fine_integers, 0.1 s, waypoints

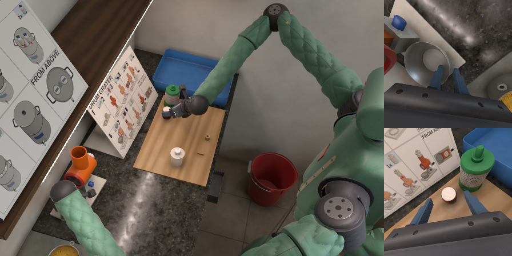R 809 -220 78, 67 -24 -71, -34 -94 0, 76. L 915 407 53, 13 -16 -98, -55 81 -20, 24. Camera 356 923 1389, 19 -63 -76, -91 -40 10
80915,-22032,7844,27440,-4808,11378,7580,91518,40719,5328,-8958,29194,-2905,2432

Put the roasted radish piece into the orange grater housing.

81266,-22311,7430,27501,-4998,11344,7580,91339,41152,6781,-8992,29209,-2981,2432
